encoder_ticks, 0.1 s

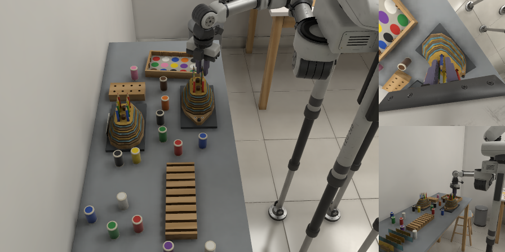R joints 100 93 -88 128 94 -90 -31, 546 -221 134, 1 0 -100, -85 52 0, 17. Torso joints 655. Base. Camera 642 919 1032, -3 -69 -72, -100 4 0
3190,3104,1051,3509,3114,1028,1700,17,655,0,0,2048

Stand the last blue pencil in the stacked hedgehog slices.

3190,3111,1069,3508,3130,1018,1699,17,655,0,0,2048
